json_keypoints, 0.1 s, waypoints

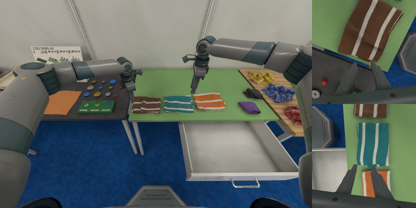R 685 -229 998, 0 0 -100, 99 -16 0, 40. L 700 172 893, 0 1 -100, -86 -51 0, 39. Base. Head 0 48. Camera 136 0 1473, 67 0 -75, 0 -100 0
{"right": {"points": [685.4, -229.2, 1117.9, 655.7, -224.4, 997.9, 715.0, -233.9, 997.9]}, "left": {"points": [699.2, 171.7, 1012.9, 674.2, 157.2, 892.7, 725.0, 187.4, 893.0]}, "base": [0.0, 0.0, 0.000], "head": [0.001, 0.838]}

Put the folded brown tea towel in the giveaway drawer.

{"right": {"points": [697.2, -161.3, 1087.8, 668.8, -155.7, 967.6, 728.1, -165.6, 968.1]}, "left": {"points": [707.7, 168.1, 1009.9, 680.6, 157.5, 889.8, 735.2, 180.1, 890.0]}, "base": [0.3, 0.0, 0.000], "head": [0.004, 0.837]}
